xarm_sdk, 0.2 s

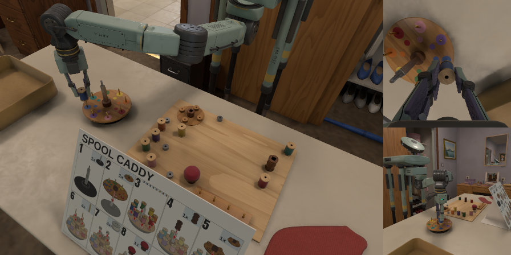R 747 -340 112, 0 0 -100, 81 -58 0, 26. Base. Camera 1168 325 709, -60 -32 -73, -52 85 5
arm.set_servo_cartesian([746.6, -339.8, 112.3, -179.9, 0.3, 54.4])
arm.set_gripper_position(184)
base.move(0.0, 0.0, 0.0)

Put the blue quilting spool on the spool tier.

arm.set_servo_cartesian([744.6, -339.7, 107.3, -180.3, 0.0, 54.4])
arm.set_gripper_position(131)
